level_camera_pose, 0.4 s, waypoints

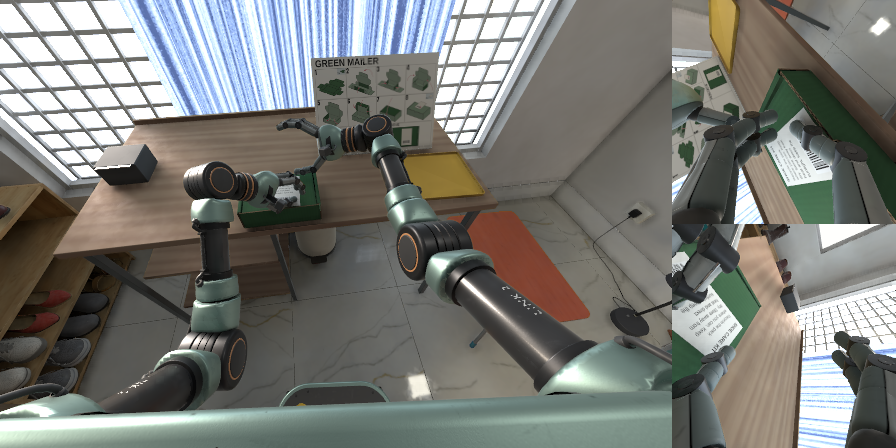R -120 403 571, -95 27 15, -22 -93 30, 109, tips 0 -64 145, 12 62 147, -12 62 147. L -108 471 468, 53 66 53, -49 75 -45, 12, tips 0 15 144, 12 -15 146, -12 -15 146. Base. Head -2 52. Camera 1336, 0 79 62, 100 0 0
R470601393405527515478407530109t500500500i500500500m500500500 L473618367553566553451575455012t500500500i500500500m500500500 B500500500 E500500

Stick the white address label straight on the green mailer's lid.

R473600392405528515478407530110t500499500 L473617367553567552452574454032t500519504i500501500 E500501
